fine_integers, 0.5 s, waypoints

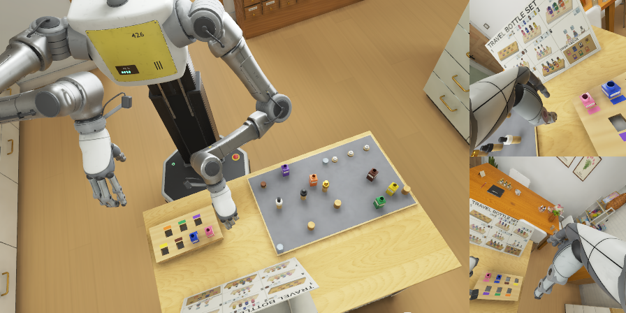R 562 11 548, 0 0 -100, 100 0 0, 104, tips 9 -10 133, 25 112 135, 7 113 135, -11 113 131. L 535 207 123, 0 -1 -100, -93 -36 0, 23, tips 14 -24 134, 17 -78 136, 7 -47 80, -11 -44 71. Base. Camera 951 365 1253, -51 -9 -86, 5 99 -13
56207,1086,54788,-22205,-22216,32,10370,876,-996,13307,2490,11223,13492,653,11267,13535,-1139,11307,13135,53525,20684,12282,25904,-17686,128,2251,1412,-2367,13441,1685,-7769,13564,678,-4707,7976,-1077,-4364,7082,0,0,0

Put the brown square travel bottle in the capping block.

56212,1120,54770,-22209,-22215,50,10370,876,-993,13308,2491,11222,13493,655,11266,13535,-1140,11305,13136,48194,40716,12509,26852,-16235,-7,2206,1402,-2320,13442,1585,-7669,13564,679,-4691,8032,-1081,-4405,7025,24,-11,-2
